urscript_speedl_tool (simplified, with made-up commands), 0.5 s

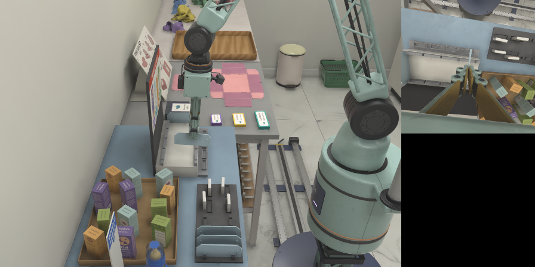R -21 757 1115, -6 100 -3, -2 -3 -100, 1. Camera 914, 0 56 83, 100 0 0

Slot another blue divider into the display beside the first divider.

speedl(in_tool([-0.074, -0.255, 0.003, -0.01, -0.05, -0.01]), a=5)
rq_move(255)
